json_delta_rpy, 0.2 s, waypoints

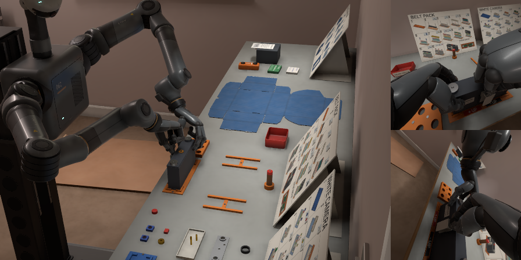R 483 -20 940, 27 0 -96, 36 93 10, 0, tips 16 39 123, 24 48 124, 6 44 71, -13 40 62. L 515 49 918, -1 -50 -86, -100 3 -1, 34, tips 17 -20 124, 26 -70 125, 6 -70 124, -14 -43 56. Base. Camera 930 -1412 1789, -23 85 -47, 97 24 -3

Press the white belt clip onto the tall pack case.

{"right": {"rotation": {"roll": -0.4, "pitch": 0.6, "yaw": 0.0}, "grip": 0.01, "thumb": {"thumb_x": 2.9, "thumb_y": 15.4, "thumb_z": -5.4}, "index": {"index_x": -0.8, "index_y": -14.0, "index_z": -7.0}, "middle": {"middle_x": 0.0, "middle_y": 0.1, "middle_z": -6.5}, "ring": {"ring_x": -0.1, "ring_y": 1.0, "ring_z": -5.5}}, "left": {"position": {"x": 1.5, "y": -0.2, "z": -1.6}, "rotation": {"roll": -0.2, "pitch": 0.6, "yaw": 0.2}, "grip": 0.20, "thumb": {"thumb_x": 2.7, "thumb_y": -31.9, "thumb_z": -9.3}, "index": {"index_x": -1.0, "index_y": 15.5, "index_z": -4.3}, "middle": {"middle_x": 0.0, "middle_y": 16.5, "middle_z": -6.0}, "ring": {"ring_x": 0.2, "ring_y": 0.4, "ring_z": 0.4}}, "base": {"forward": 0.1, "left": 0.0, "turn_left": 0.0}}
